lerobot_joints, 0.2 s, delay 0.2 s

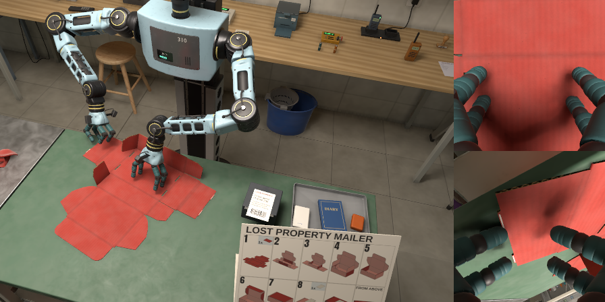R joints 47 81 -88 133 29 -43 2, 384 -234 833, 48 21 -85, 20 92 34, 38, tips 18 -27 111, 19 27 111, -19 26 111, -19 -26 111. L joints 69 28 -97 102 44 -69 161, 486 36 844, 42 -9 -90, -23 -97 0, 90, tips 19 53 131, 19 -53 131, -19 -54 131, -19 52 130. Torso joints 717. Base. Camera 1154 529 1882, -65 -19 -74, -33 94 5
{"right_j1.pos": 47.2, "right_j2.pos": 80.8, "right_j3.pos": -88.3, "right_j4.pos": 133.0, "right_j5.pos": 29.3, "right_j6.pos": -43.1, "right_j7.pos": 2.0, "right_grip.pos": 34, "right_thumb_x.pos": 17.8, "right_thumb_y.pos": -27.2, "right_thumb_z.pos": 111.3, "right_index_x.pos": 18.6, "right_index_y.pos": 26.6, "right_index_z.pos": 111.2, "right_middle_x.pos": -18.6, "right_middle_y.pos": 26.2, "right_middle_z.pos": 110.9, "right_ring_x.pos": -18.6, "right_ring_y.pos": -26.0, "right_ring_z.pos": 110.9, "left_j1.pos": 69.4, "left_j2.pos": 28.4, "left_j3.pos": -96.6, "left_j4.pos": 102.5, "left_j5.pos": 44.2, "left_j6.pos": -68.8, "left_j7.pos": 161.2, "left_grip.pos": 80, "left_thumb_x.pos": 18.5, "left_thumb_y.pos": 52.8, "left_thumb_z.pos": 131.0, "left_index_x.pos": 18.6, "left_index_y.pos": -53.0, "left_index_z.pos": 131.1, "left_middle_x.pos": -18.6, "left_middle_y.pos": -54.3, "left_middle_z.pos": 131.0, "left_ring_x.pos": -18.6, "left_ring_y.pos": 51.7, "left_ring_z.pos": 130.4, "t1.pos": 717.3, "forward.pos": 0.0, "left.pos": 0.0, "turn_left.pos": 0.0}

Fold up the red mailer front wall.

{"right_j1.pos": 45.1, "right_j2.pos": 77.6, "right_j3.pos": -87.4, "right_j4.pos": 133.0, "right_j5.pos": 20.9, "right_j6.pos": -46.8, "right_j7.pos": 14.8, "right_grip.pos": 37, "right_thumb_x.pos": 18.9, "right_thumb_y.pos": -32.1, "right_thumb_z.pos": 114.3, "right_index_x.pos": 18.6, "right_index_y.pos": 26.2, "right_index_z.pos": 111.4, "right_middle_x.pos": -18.6, "right_middle_y.pos": 26.4, "right_middle_z.pos": 111.0, "right_ring_x.pos": -18.6, "right_ring_y.pos": -26.2, "right_ring_z.pos": 111.0, "left_j1.pos": 68.3, "left_j2.pos": 28.4, "left_j3.pos": -96.9, "left_j4.pos": 101.3, "left_j5.pos": 43.4, "left_j6.pos": -66.8, "left_j7.pos": 161.2, "left_grip.pos": 80, "left_thumb_x.pos": 18.5, "left_thumb_y.pos": 52.5, "left_thumb_z.pos": 131.2, "left_index_x.pos": 18.6, "left_index_y.pos": -52.9, "left_index_z.pos": 131.2, "left_middle_x.pos": -18.6, "left_middle_y.pos": -45.5, "left_middle_z.pos": 132.6, "left_ring_x.pos": -18.6, "left_ring_y.pos": 51.7, "left_ring_z.pos": 130.8, "t1.pos": 715.4, "forward.pos": -0.1, "left.pos": -0.1, "turn_left.pos": 0.0}
